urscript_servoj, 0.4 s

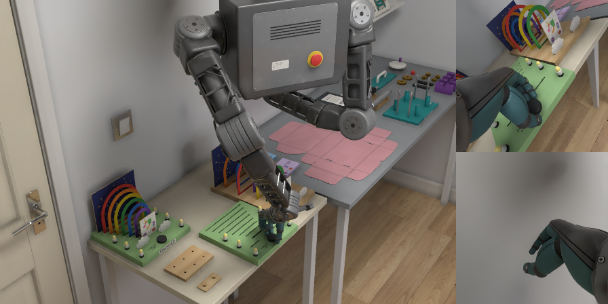R joints -20 3 -42 120 -9 -15 13, 377 131 403, 51 60 -61, 61 24 75, 11, tips 15 29 124, 15 65 126, 6 44 74, -10 40 66. L joints -63 -3 -29 82 60 37 -58, -58 44 38, 0 0 -100, -100 -10 0, 37, tips 15 -21 124, 24 -73 125, 6 -73 125, -10 -40 66. Torso joints 711. Base. Camera -1454 685 1244, 82 -29 -50, -35 -94 -3
servoj([-0.3433, 0.0497, -0.7328, 2.0925, -0.1640, -0.2628, 0.2194]) # right
rq_move(226) # right
set_thumb([0.015, 0.029, 0.124]) # right
set_index([0.015, 0.065, 0.126]) # right
set_middle([0.006, 0.044, 0.074]) # right
set_ring([-0.010, 0.040, 0.066]) # right
servoj([-1.0970, -0.0463, -0.5071, 1.4232, 1.0555, 0.6446, -1.0208]) # left
rq_move(156) # left
set_thumb([0.015, -0.021, 0.124]) # left
set_index([0.024, -0.073, 0.125]) # left
set_middle([0.006, -0.073, 0.125]) # left
set_ring([-0.010, -0.040, 0.066]) # left
set_torso([0.711])
set_base([0.000, 0.000, 0.0000])

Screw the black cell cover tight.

rq_move(225) # right
set_ring([-0.010, 0.041, 0.065]) # right
servoj([-1.0968, -0.0462, -0.5074, 1.4236, 1.0546, 0.6433, -1.0217]) # left
rq_move(217) # left
set_thumb([0.016, -0.030, 0.123]) # left
set_index([0.024, -0.065, 0.126]) # left
set_middle([0.006, -0.067, 0.124]) # left
set_base([0.000, 0.000, -0.0004])
